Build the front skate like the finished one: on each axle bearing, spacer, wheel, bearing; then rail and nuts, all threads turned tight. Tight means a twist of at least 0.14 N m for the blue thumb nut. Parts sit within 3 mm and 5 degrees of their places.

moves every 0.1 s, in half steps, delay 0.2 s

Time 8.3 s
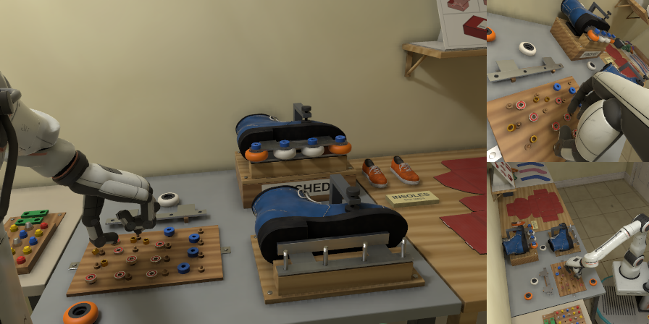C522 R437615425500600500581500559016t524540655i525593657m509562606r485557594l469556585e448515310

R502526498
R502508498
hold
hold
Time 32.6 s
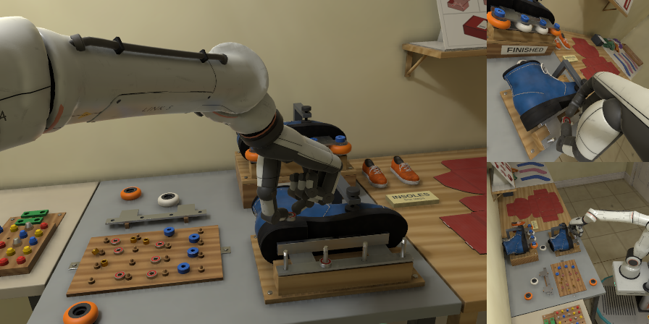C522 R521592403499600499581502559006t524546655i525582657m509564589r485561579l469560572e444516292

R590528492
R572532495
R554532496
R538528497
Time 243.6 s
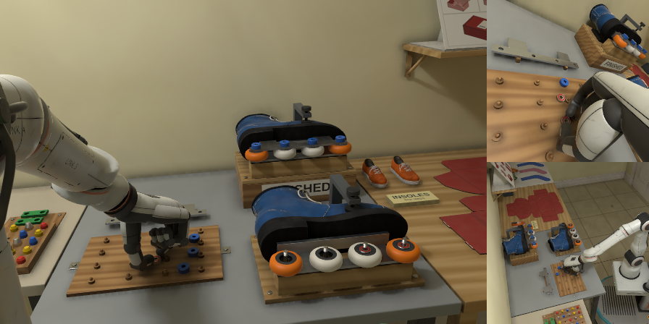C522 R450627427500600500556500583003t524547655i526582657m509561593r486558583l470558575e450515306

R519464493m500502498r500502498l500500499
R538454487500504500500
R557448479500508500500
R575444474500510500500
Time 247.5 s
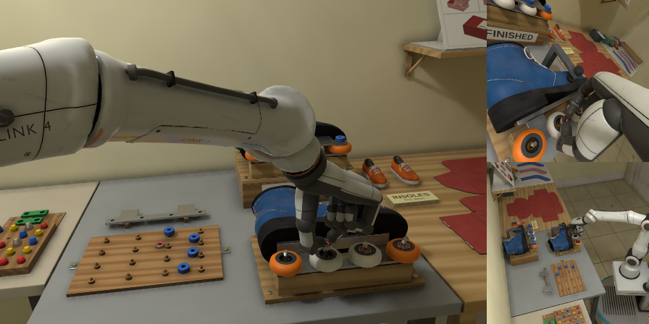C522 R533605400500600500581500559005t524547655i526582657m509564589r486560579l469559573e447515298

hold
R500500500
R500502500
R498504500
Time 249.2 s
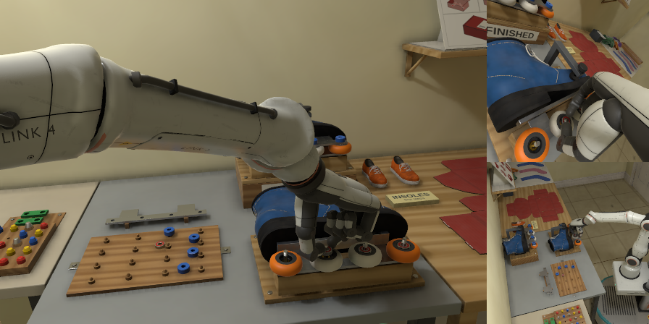C522 R533608400501600501580499559005t524547655i525582657m509564589r486561579l468559572e447515299

hold
R498534498
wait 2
R498514498
R498496498t503523490i504479489
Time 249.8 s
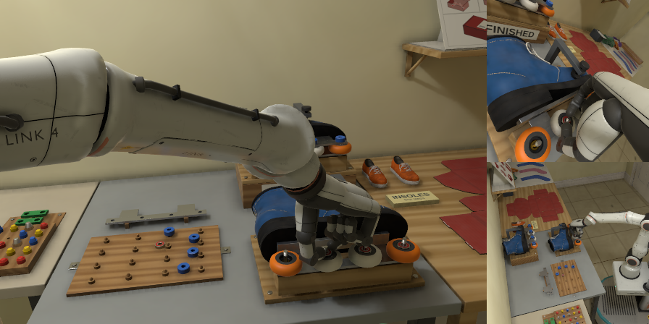C522 R533610400501600501580499559006t524546654i526582656m509564589r486561579l469559572e448515299

R498494498t501508497i501492497
Rt500499499i500500499
Rt500498499i499501499
Rt500497499i500502499
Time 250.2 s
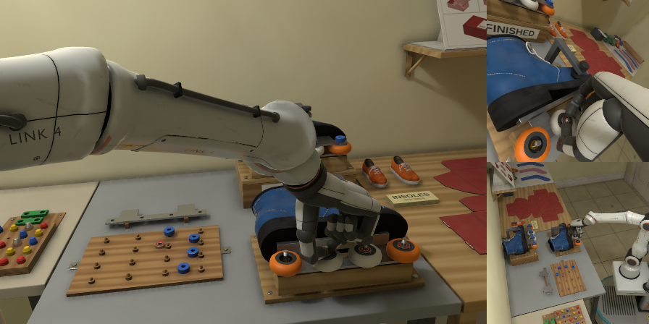C522 R533610400500600500581500559005t523547655i526582657m509564589r486561579l469559572e448515299

hold
Rt501500500i499504500m500499503r500499502l500499502
Rm500499508r500498506l501497504
R500498498m500499508r500495507l500499506
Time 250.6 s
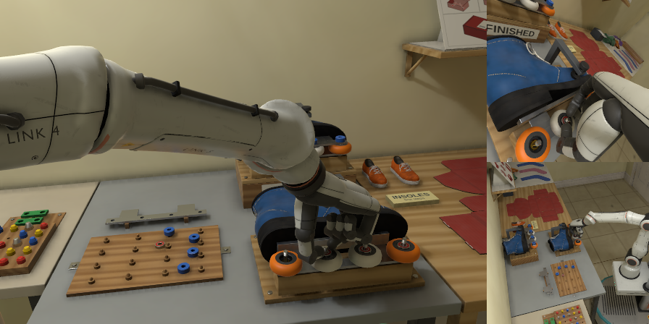C522 R533609400500600500581500559009t523544654i526584656m509564589r486561579l468559572e448515299

R499490496t500501500m500500509r500498508l501499505
R497484494m500500503
R497488496m499500503r500500506l501500502
Rm499500503r500500503l500500502
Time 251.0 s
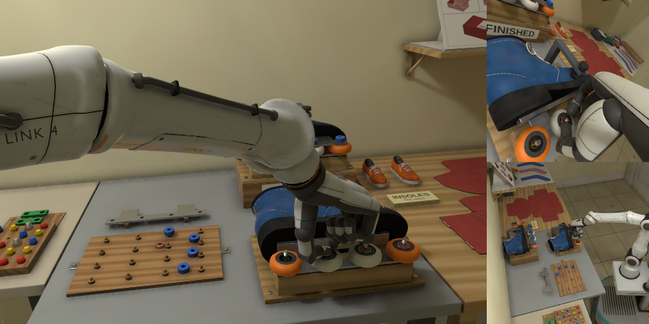C522 R533609399500600500581500559008t524545654i525587656m509563598r486557587l468557578e447515299

Rr500500503l500500502
Rt500503500i500498500m500499505r500500502l501498504
Rt500505500i500495500
Rm500500503l501499503
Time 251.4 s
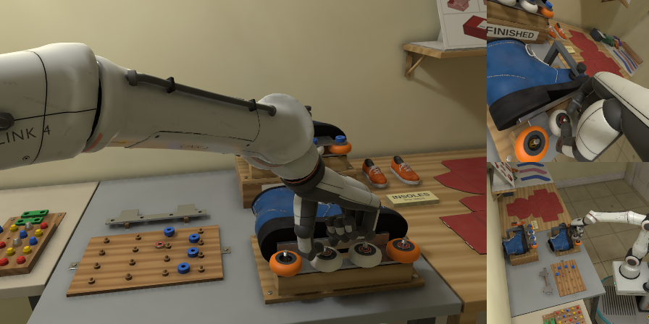C522 R533607399500600500581500559008t524546654i525588656m509562602r486557592l469557581e447515298

Rt500499500i500499500
Rt501504498i501495497m500501499r500500499l500500499
Rt500500501i500498500m500501500r500500501l501500500
Rt500502499i500497499r500500499
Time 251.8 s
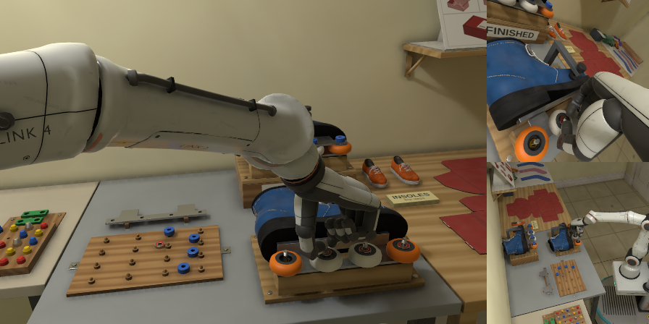C522 R533607399500600500581500559002t524550654i525584657m509561605r486557594l470555585e447515298

Rt501508497i502491497m500500497r500501497l501501498
Rt500501499i500498499m500500501r499500500l500501500
R500502500t501506498i501495498m500500498r500500498l500500498
R500508500t499496503i499504502m500500503r500500502l500499502
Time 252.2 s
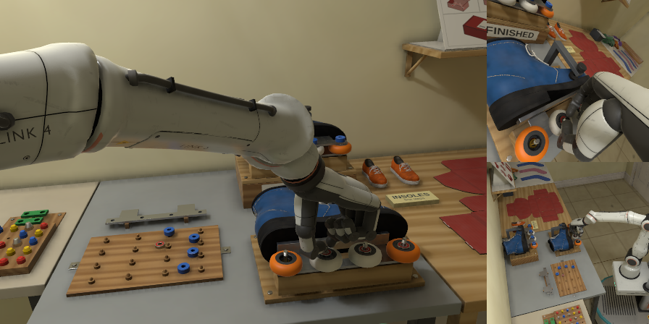C522 R533607399500600500581500559000t525553653i526580655m509562604r486557593l470556584e447515298

R500512500
R500514498r500500502
R500516498
R500522498
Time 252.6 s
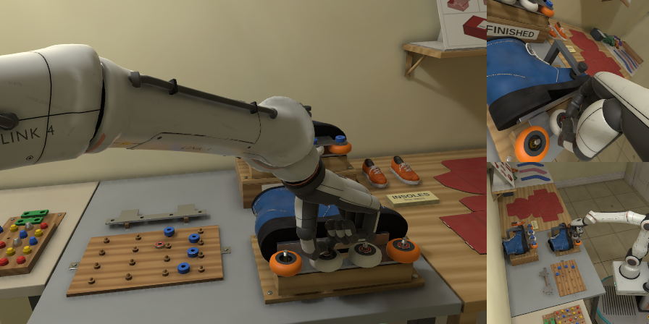C522 R533609399500600500581500559000t525553654i526581656m509562605r486557593l470555584e447515298

R498528498
R498536498i499502503
R498542498i499503503
R497544496t501501501i499500502m500500498r500500498l500501499
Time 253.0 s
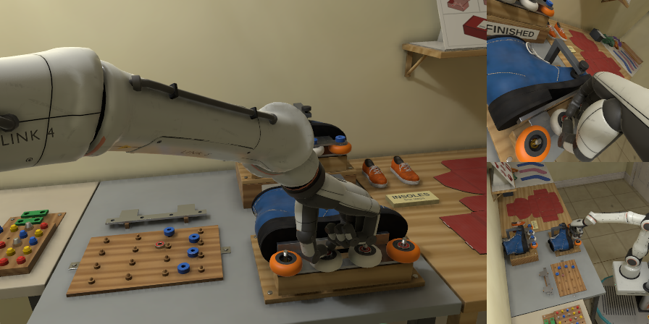C522 R533610399501600501581499559000t524553653i526581655m509562606r486557594l470555585e447515299

R497544496t502505500i500498500m500499495r500500496l501500496
Rt502509499i501494499r500500496l501501496
Rt503514496i502489497m500500495r500500496l501501496
Rt503516495i502487496m500500495r500500496l501501496
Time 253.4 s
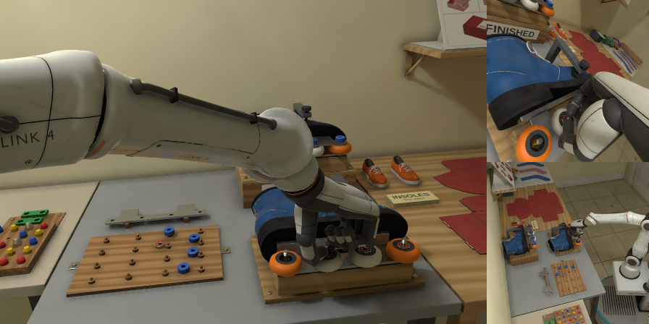C522 R533611400501600502580498559000t523553651i526580653m509562604r486557592l470556583e447515299

Rr500500496
R498538498t503514496m500500496r500501496l500501497
R497522496i502489497m500500496r500501496l500501497
R497506496t502510498i501492498m500500497l500500498
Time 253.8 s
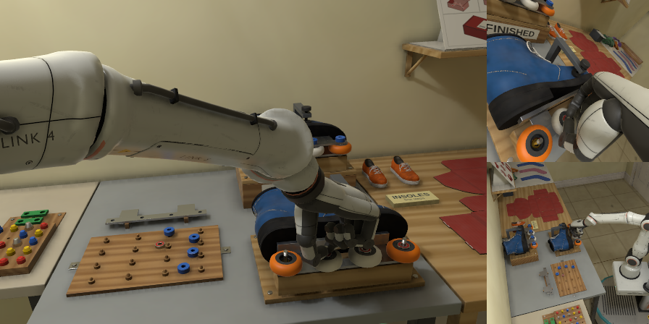C522 R533611400501600502580498559000t523554650i527579652m509561597r486557587l470557578e447515299

R500504498t501503499i501497499m500500501r500499501l501499501
R500506498t500498499i500500499m500500503r500499503
Rt500497499i500501499
Rt500497499i500502499l500500501
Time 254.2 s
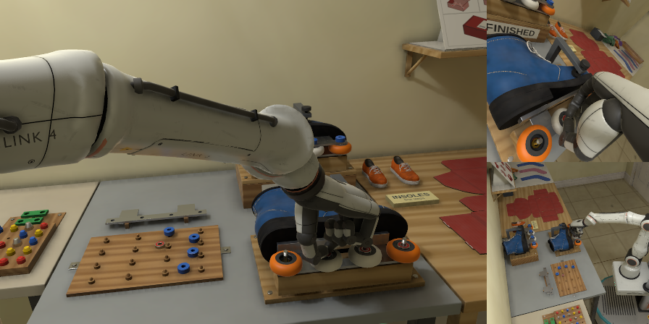C522 R533610399500600501581500559000t523555652i526579653m509561594r486557584l470557576e447515299

Rt500497500i499503500
Rt500497500
Ri499503501
Rt500497500
hold
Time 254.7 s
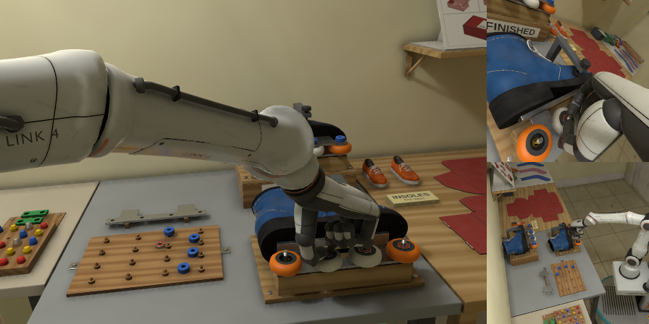C522 R533611399500600500581500559000t523551650i526581651m509561597r487557586l470556578e447515299

R500500500
R500490500t500501500
R500478500
R500466498t500500502i499502502m500500503r500500502l501500502
R498458500t501496503i499505503r500500503l500500502
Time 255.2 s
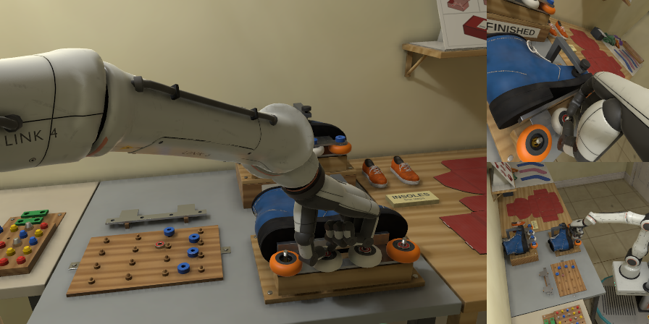C522 R533610399500600500581500559002t523549650i526583652m509561597r487557586l470556578e447515299

R485446507t501491503i499509503m500500503l500500502
R466440516t501492502i499507502m500500503r499500503l500500502
R440446529i499505501m499500503r499500503l500500502
R420460539m499501505r500500503l500500502
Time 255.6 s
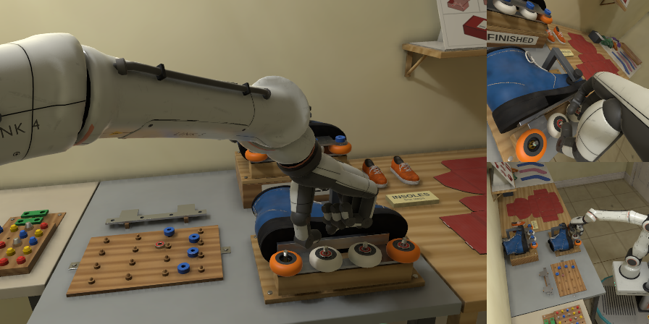C522 R530600400500600500581500559010t524544653i525590656m509561600r487557589l469556580e446516296

R407476545t500499501r500500503l500500502
R401492548r500501502l501500502
R401502548m500500501
R401510548l501499501
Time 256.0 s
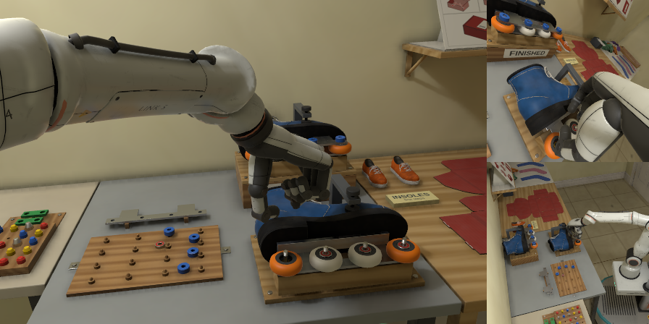C522 R513592409501600500581499559016t524540654i524594656m509562605r486556593l469556583e445516292

R403522548l500499501
R405534548
R409544545
R412552542
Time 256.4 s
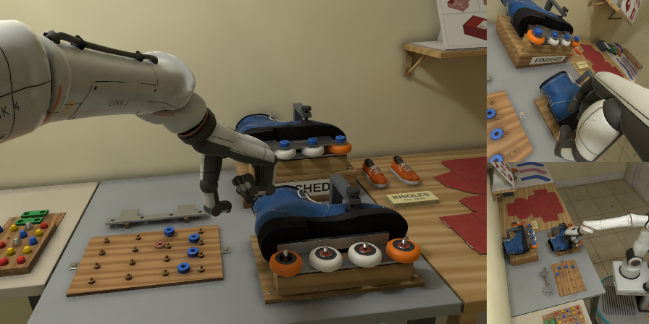C522 R490596420502600500581499559016t524540655i524594656m509562605r486557594l469555584e450515296

R414556540
R414554540
R416552542
R418552541501500504500
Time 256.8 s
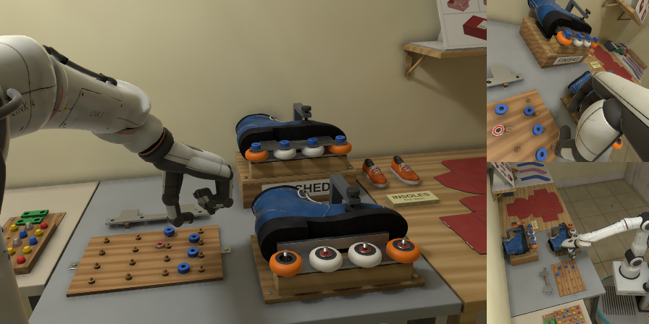C522 R473606428502600500581499559016t524540655i524594656m509562605r486557594l469555584e451515304

R423548536
R434544530
R449540523500498502500
R466536516
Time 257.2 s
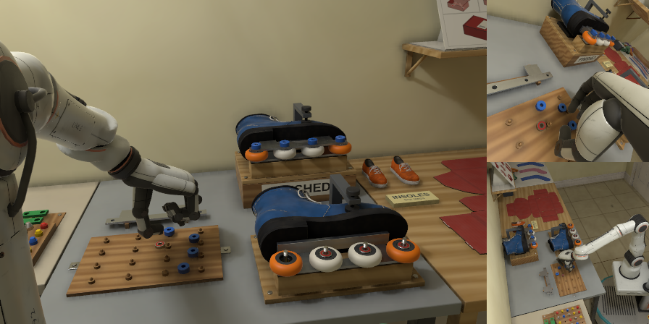C522 R456616437501600500581499558016t524540655i524594656m509562605r486557594l469555584e449516317

R485520507
hold
hold
hold
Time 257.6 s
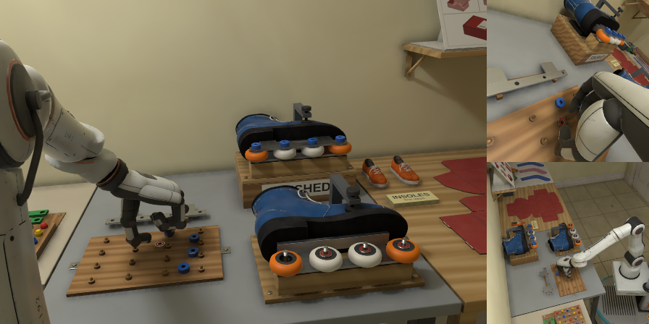C522 R449623440501600499581500559016t524540655i524594656m509562605r486557594l469555584e446518324

hold
hold
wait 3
R504512499
R504524501
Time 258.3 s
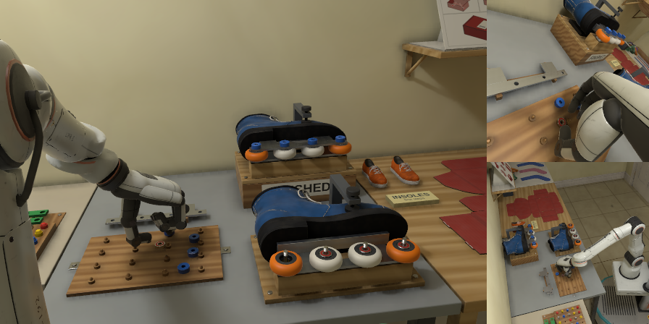C522 R450623440500600500581500559016t524540655i524594656m509562605r486557594l469555584e446518324

R502526502
R502516500
R502506498
hold
